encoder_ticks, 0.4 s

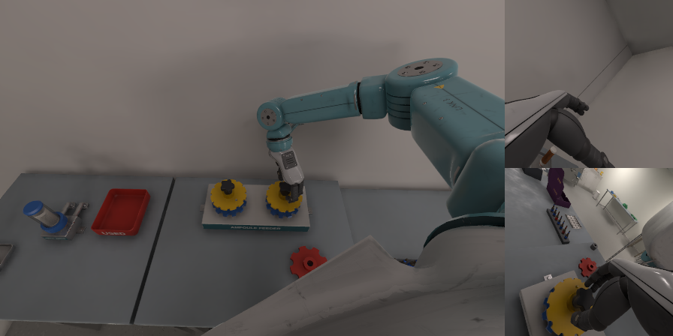R joints 76 44 -105 81 103 -86 -141, 380 -302 992, 12 -1 -99, -99 8 -12, 50, tips 15 14 124, 21 79 125, 4 79 125. L joints -34 16 11 113 44 28 56, 364 375 1142, 92 -36 13, -31 -90 -29, 96, tips 15 12 123, 21 -106 124, 4 -106 125. Torso joints 496. Base. Head -28 51. Camera 89 -36 1548, 56 -30 -78, -47 -88 0
2912,2553,856,2971,3218,1073,442,50,15,14,124,21,79,125,4,79,125,1666,2226,2175,3337,2545,2371,2683,96,15,12,123,21,-106,124,4,-106,125,496,0,0,2048,1729,2628

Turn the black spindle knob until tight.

2914,2551,852,2979,3206,1066,422,39,15,20,124,21,74,125,4,74,125,1666,2226,2175,3337,2546,2370,2683,96,15,12,123,21,-106,124,4,-106,125,496,0,0,2048,1729,2628
